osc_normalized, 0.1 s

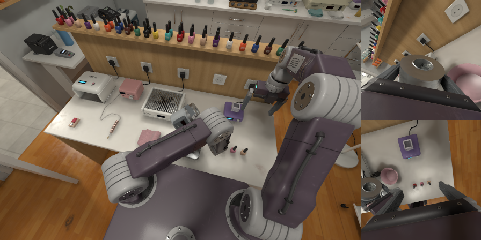R 488 -221 332, 0 0 -100, 0 -100 0, 110. L 506 71 182, 77 58 -25, 10 -51 -85, 106. Camera 12 16 875, 52 13 -84, 25 -97 0

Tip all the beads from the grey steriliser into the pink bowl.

[-0.003, -0.003, 0.000, 0.000, 0.000, 0.000, -1.00, 0.007, -0.007, -0.049, 0.048, 0.025, -0.005, -0.75]
